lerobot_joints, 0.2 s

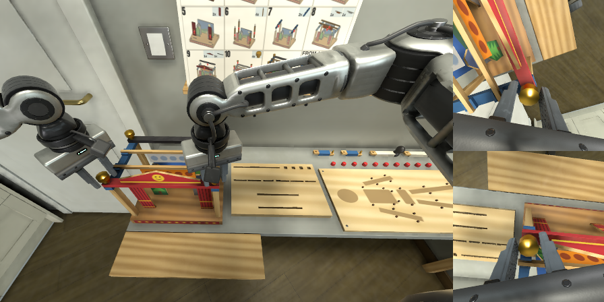R joints 95 18 -100 108 -88 80 78, 360 -10 243, 0 0 -100, -20 98 0, 32. L joints 78 62 -81 115 84 -91 -78, 396 258 243, 0 0 -100, -75 66 0, 32. Torso joints 484. Base. Head -7 47. Camera 119 -10 597, 68 -8 -73, -12 -99 0
{"right_j1.pos": 95.2, "right_j2.pos": 17.6, "right_j3.pos": -100.4, "right_j4.pos": 107.9, "right_j5.pos": -87.8, "right_j6.pos": 80.2, "right_j7.pos": 78.4, "right_grip.pos": 29, "left_j1.pos": 78.3, "left_j2.pos": 61.7, "left_j3.pos": -81.3, "left_j4.pos": 114.9, "left_j5.pos": 84.2, "left_j6.pos": -90.9, "left_j7.pos": -78.3, "left_grip.pos": 29, "t1.pos": 484.4, "forward.pos": 0.0, "left.pos": 0.0, "turn_left.pos": 0.0, "pan.pos": -6.9, "tilt.pos": 47.1}

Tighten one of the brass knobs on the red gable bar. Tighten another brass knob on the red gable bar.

{"right_j1.pos": 94.9, "right_j2.pos": 17.5, "right_j3.pos": -100.2, "right_j4.pos": 107.7, "right_j5.pos": -88.0, "right_j6.pos": 80.4, "right_j7.pos": 52.6, "right_grip.pos": 37, "left_j1.pos": 77.3, "left_j2.pos": 61.7, "left_j3.pos": -80.1, "left_j4.pos": 115.0, "left_j5.pos": 83.9, "left_j6.pos": -91.4, "left_j7.pos": -52.8, "left_grip.pos": 29, "t1.pos": 485.3, "forward.pos": -0.1, "left.pos": 0.0, "turn_left.pos": 0.0, "pan.pos": -7.0, "tilt.pos": 47.1}
